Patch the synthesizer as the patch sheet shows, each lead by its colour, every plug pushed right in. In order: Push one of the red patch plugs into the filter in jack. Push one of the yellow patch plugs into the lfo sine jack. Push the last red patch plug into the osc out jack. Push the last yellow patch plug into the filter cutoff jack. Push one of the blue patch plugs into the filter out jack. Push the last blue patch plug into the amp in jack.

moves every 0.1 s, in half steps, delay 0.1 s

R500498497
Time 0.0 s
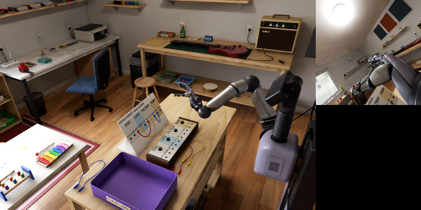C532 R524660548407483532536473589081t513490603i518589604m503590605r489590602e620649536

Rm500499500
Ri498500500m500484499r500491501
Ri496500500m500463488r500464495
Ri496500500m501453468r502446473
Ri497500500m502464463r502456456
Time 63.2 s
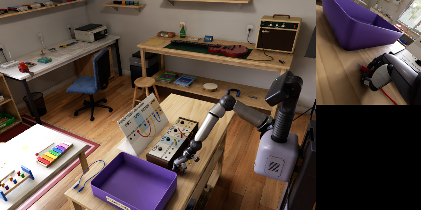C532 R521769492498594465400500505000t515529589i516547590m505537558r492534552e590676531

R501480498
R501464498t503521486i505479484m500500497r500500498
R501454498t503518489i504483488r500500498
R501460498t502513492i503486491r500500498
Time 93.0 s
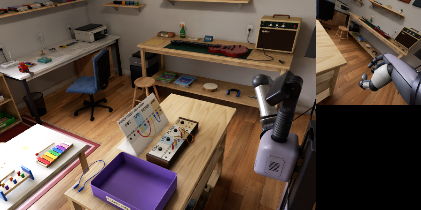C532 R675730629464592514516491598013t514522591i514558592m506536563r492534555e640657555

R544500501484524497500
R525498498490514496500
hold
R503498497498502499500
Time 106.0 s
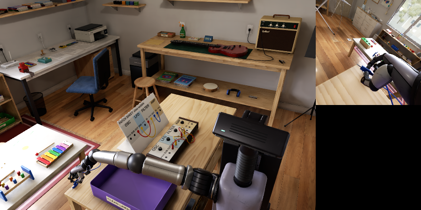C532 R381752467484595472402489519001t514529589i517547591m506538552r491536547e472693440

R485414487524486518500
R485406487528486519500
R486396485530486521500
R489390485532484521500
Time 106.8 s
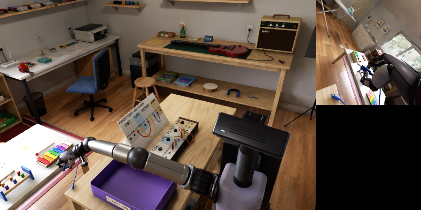C532 R375718464464593501407464491001t515529589i517547591m506538552r491536547e475675430

R516378485541484514500
R522380484542484513500
R527380481542484513500
R531380482540486512500
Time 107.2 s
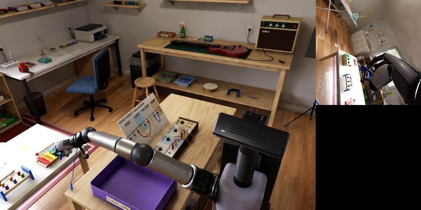C532 R377696462454587520413460473001t515529589i517547591m506538552r491536547e481665424

R537378482542486510500
R541380483542486510500t503510496
R547382483542486510500
R551382484542488510500
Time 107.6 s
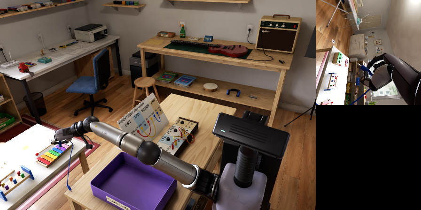C532 R382674459446576537419464455001t515529589i517547591m506538552r491536547e487657418

R556384482540488509500
R558386482540488509500e547464480
R560392481536488508500e547464486
R563400480534486506500
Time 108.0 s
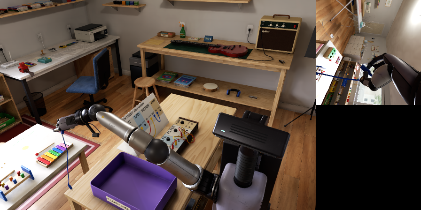C532 R391653457438561550425473440002t516528590i517547591m506538552r491536547e495651413

R567410479529484504500
R569420476524482503500
R572430470519480503500
R574438467517478502500
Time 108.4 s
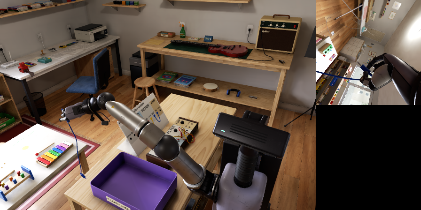C532 R402636453432549554432483429002t516528590i517547591m506538552r491536547e504645410

R577446461514474502500
R581454457510470501500
R582462452507468501500e547486483
R583468448506466500500t502512494i501488492e538492478
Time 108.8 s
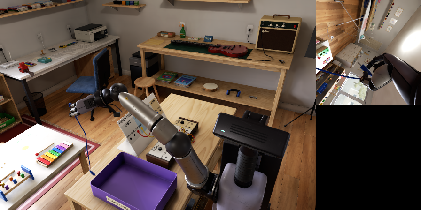C532 R415626446423544547444489418002t516528590i517547591m506538552r491536547e515640409

R583474442503464500500t503515492i502486490e538494478
R584480438501462498500t503517491i503484488e538494481
R585482437498460499500t503519489i504482486e543494485
R584484435500458500500t502521487i505481484e539496483
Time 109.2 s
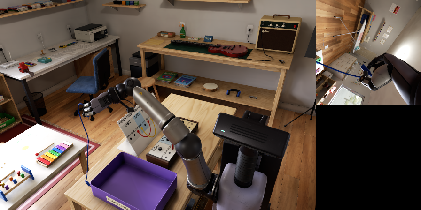C532 R430621436415543530463492407001t517529589i516547591m506538552r491536547e523639404

R579484434500460503500t502523485i505479482e536498484
R574484437500462506500i506479482e536500486
R569484440500466506500t502524485i506478482e538500491
R563482446500468506500e529500491
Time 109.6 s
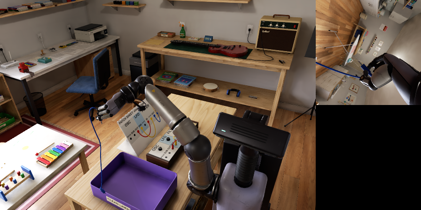C532 R444618424409541508487491401000t518530589i516547591m506538552r491536547e530639401

R555482453502472507500t502522486i506478483e518502486
R548484457502476507500t501518490i504481486m500501499r500501499e513504488
R540486461503480508500t501513493i504484490e509504487
R535486467502482507500t500510495i503487492e502504486
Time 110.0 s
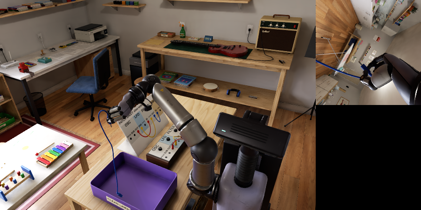C532 R454615414408537492506492400000t518530590i515547592m506538552r491536547e534639399

R528486474503486505500
R521488479503490505500m500500501
R515490483502492504500
R511494488
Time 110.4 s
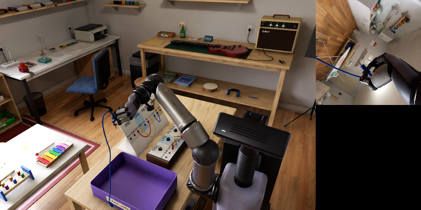C532 R459613409407534484515494401001t517529590i515547592m506539551r491537546e535640397

hold
hold
hold
hold
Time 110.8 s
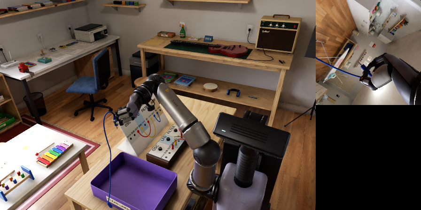C532 R460612408407533482517494402002t517529590i515547592m506538552r491537546e536640396

hold
hold
hold
hold
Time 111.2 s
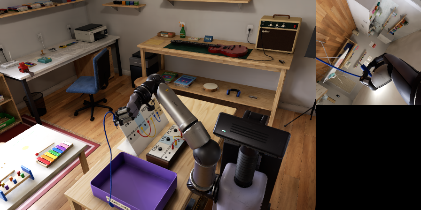C532 R460612408407533482517494402002t517529590i515547592m506538552r491537546e536640396

R503498497502500501500
hold
hold
hold
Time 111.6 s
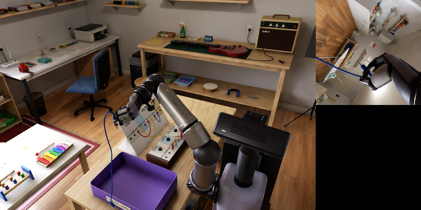C532 R460612408407533482517495402002t517529590i515547592m506538552r491537546e536640396

hold
hold
hold
Rt499511495i503487491r500500501
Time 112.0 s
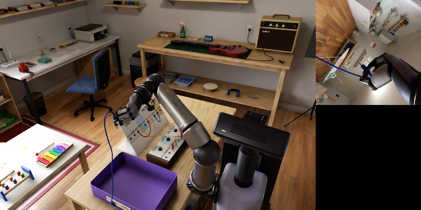C532 R460612408407533482517495402002t517529590i515547592m506538552r491537546e536640396

hold
hold
hold
hold
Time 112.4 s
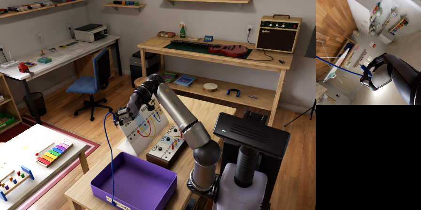C532 R460612408407533482517495402002t516529590i515547591m506538552r491537547e536640396

hold
hold
hold
hold
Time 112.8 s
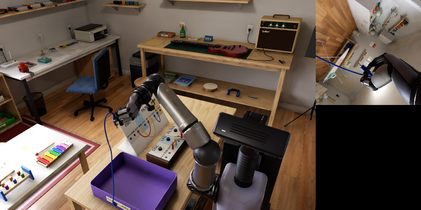C532 R460612408407533482517495402002t515529590i516547591m506538552r491537547e536640396

hold
hold
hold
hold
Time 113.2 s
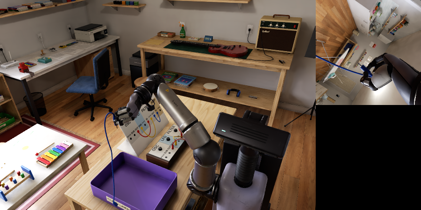C532 R460612408407533482517495402002t515529590i516547591m506538552r491537547e536640396

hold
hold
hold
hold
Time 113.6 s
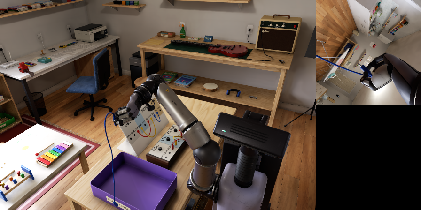C532 R460612408407533482517495402002t515529590i516547591m506538552r491537547e536640396

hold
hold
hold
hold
B497501498
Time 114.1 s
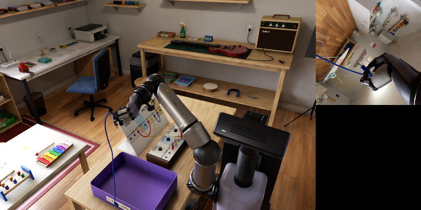C532 R460612408407533482517495402002t515529590i516547591m506538552r491537547e536640396

B489502494
B480503489
R509496508499500502500 B470505483
B461507478
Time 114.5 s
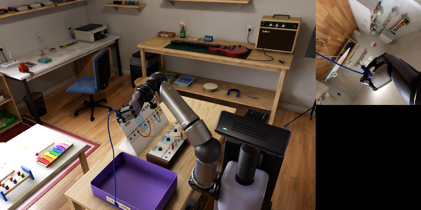C532 R463612414407533484515495401002t515529590i516547591m506538552r491537547e538640400

B453509474
B447510470
B442511467
B438512464
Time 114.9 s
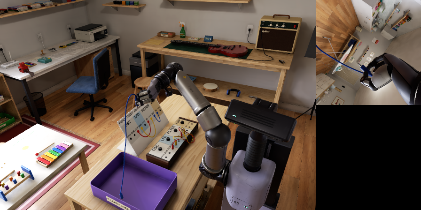C532 R478612441406532492507495400002t515529590i516547591m506538552r491537547e550640419

B435513463
B433514462
B433514462
B434513462
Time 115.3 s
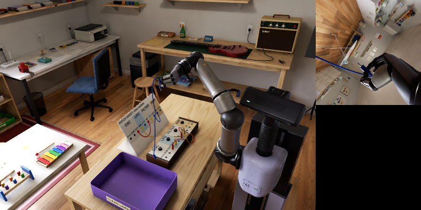C532 R501612475405532503495495400002t515529590i516547591m506538552r491537547e570640443

B437512464
B441511466
B446510469
Rt502512494i503488493 B453509473
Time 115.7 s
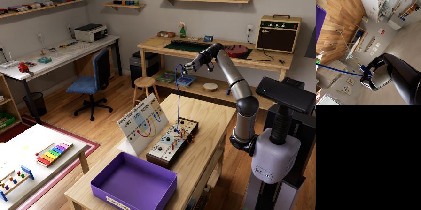C532 R526612504406532513485495401002t515529590i516547591m506538552r491537547e591640466

B461508478
B469506482
B478504487
B487502493
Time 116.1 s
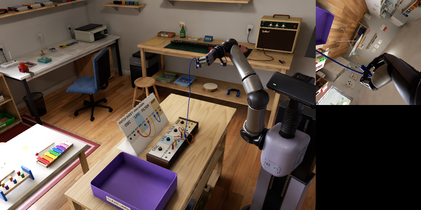C532 R542612519407532519479495402002t516529590i515547592m506538552r491537547e607640478

B494499496
B494493491
B488483480
B479474467
